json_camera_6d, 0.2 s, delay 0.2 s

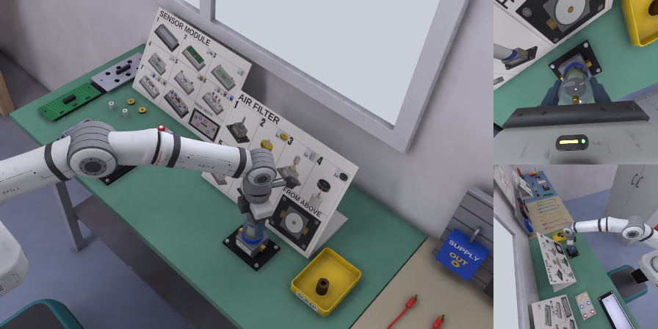R 19 154 1408, -5 66 75, 36 71 -61, 55. Camera 1266, 5 -66 -75
{"arm": {"position": [0.019, 0.154, 1.408], "rotation": [0.932, -0.236, 0.275, 0.359, 0.710, -0.606], "gripper": 0.055}}

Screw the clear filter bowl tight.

{"arm": {"position": [0.018, 0.153, 1.407], "rotation": [0.931, -0.232, 0.280, 0.359, 0.717, -0.598], "gripper": 0.070}}
